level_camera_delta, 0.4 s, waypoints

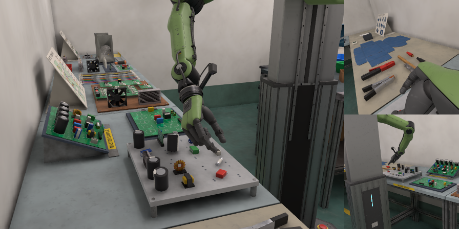R 108 324 707, 60 75 -29, -51 8 -86, 23, tips 15 20 124, 15 73 125, 6 43 74, -10 40 66. Base. Camera 414, -1 33 94, 100 2 0

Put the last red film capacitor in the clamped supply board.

R500551499500500500501t500500501i500500500m500500500r500500500 B500500500
